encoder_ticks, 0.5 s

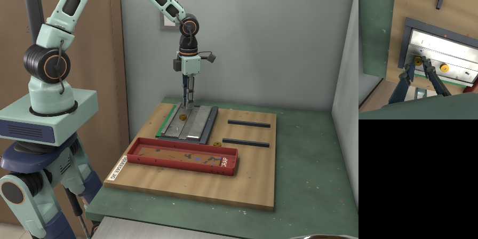R joints -60 30 -30 109 21 46 166, 404 270 78, 0 1 -100, 54 -84 -1, 23. Torso joints 414. Base. Camera 715 -981 644, -24 86 -44, 96 26 0
1368,2388,1705,3290,2286,2573,3932,23,414,0,0,2048

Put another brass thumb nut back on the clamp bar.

1372,2388,1710,3289,2284,2572,3920,37,414,0,0,2048
